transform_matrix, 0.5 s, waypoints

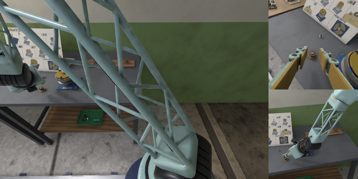R 814 336 90, 72 5 -69, 7 -100 0, 42. Base. Camera 44 163 607, 55 -40 -74, -59 -81 0
matrix: 0.690 0.071 0.721 0.814 0.050 -0.998 0.050 0.336 0.722 0.002 -0.692 0.090; gripper: 0.042
base: 0.000 0.000 0.000

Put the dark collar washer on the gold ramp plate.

matrix: 0.685 0.079 0.724 0.844 0.055 -0.997 0.056 0.336 0.727 0.001 -0.687 0.047
